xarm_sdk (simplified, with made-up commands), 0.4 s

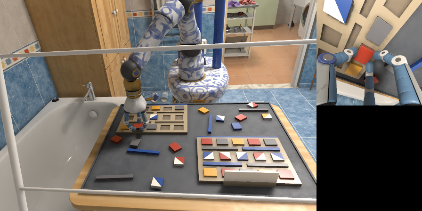R 497 -222 39, 0 -3 -100, 100 3 0, 30, tips 0 -36 147, 15 9 146, -14 9 146. Base. Camera 1232 -4 593, -84 -14 -52, -12 99 -8
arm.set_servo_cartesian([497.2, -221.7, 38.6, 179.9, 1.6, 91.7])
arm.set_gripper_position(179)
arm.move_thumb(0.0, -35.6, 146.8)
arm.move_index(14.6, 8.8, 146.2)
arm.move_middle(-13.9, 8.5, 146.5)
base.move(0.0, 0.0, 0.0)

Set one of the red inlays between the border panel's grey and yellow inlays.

arm.set_servo_cartesian([497.4, -221.4, 37.8, 179.9, 1.6, 91.7])
arm.set_gripper_position(182)
arm.move_thumb(0.0, -40.6, 147.8)
arm.move_index(15.6, 9.8, 146.2)
arm.move_middle(-14.9, 9.5, 146.4)
base.move(-0.1, 0.2, 0.0)
